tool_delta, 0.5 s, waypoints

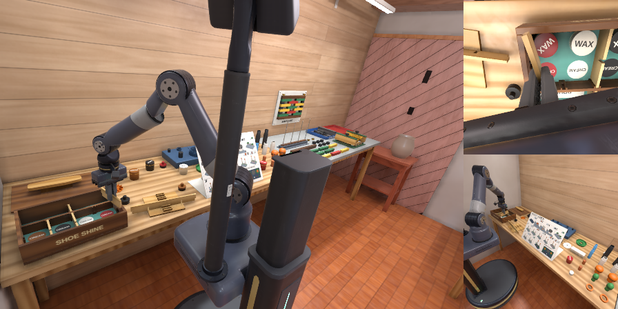R -398 563 774, 0 100 0, -56 0 -83, 5. Base. Camera 688, 5 39 92, 99 -12 0

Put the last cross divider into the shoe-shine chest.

R477545503500500527495 B500500500
